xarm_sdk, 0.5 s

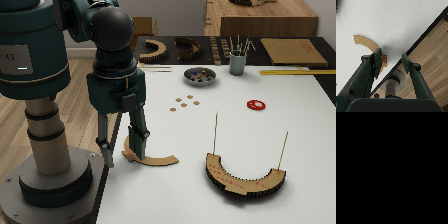R 662 470 44, 0 0 -100, 58 -81 0, 63. Camera 1329 596 589, -84 -2 -54, -3 100 0
arm.set_servo_cartesian([662.3, 469.7, 43.5, -179.9, -0.1, 35.6])
arm.set_gripper_position(328)

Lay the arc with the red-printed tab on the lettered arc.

arm.set_servo_cartesian([625.6, 485.4, 43.8, -179.9, -0.1, 36.1])
